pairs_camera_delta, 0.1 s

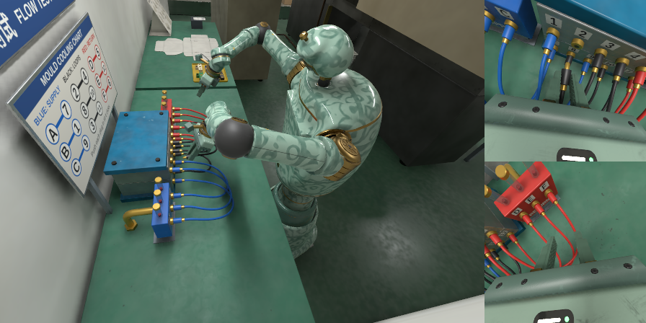R -199 -337 1074, -52 47 71, 26 -70 66, 34. L -201 -25 869, -58 67 47, -33 -72 61, 17. Base. Camera 790, 9 -67 -74

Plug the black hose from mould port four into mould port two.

R: position x=+0 y=+0 z=+0 | L: position x=-15 y=+9 z=+8 rotation rx=-0.6 ry=+3.8 rz=+5.4 grip=-17 | base forward=+0 left=+0 turn_left=+0.0
